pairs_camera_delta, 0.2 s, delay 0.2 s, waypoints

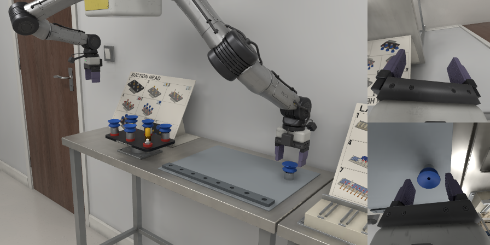R 347 119 1182, -1 96 26, 74 19 -65, 68. L -439 -212 1751, -1 97 26, -50 -23 83, 94. Base. Camera 489, 1 -97 -26

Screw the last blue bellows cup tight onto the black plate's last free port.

R: position x=+0 y=+27 z=+7 rotation rx=+0.0 ry=-0.4 rz=-0.6 grip=-40 | L: position x=+0 y=+0 z=+0 | base forward=+0 left=+0 turn_left=-0.1
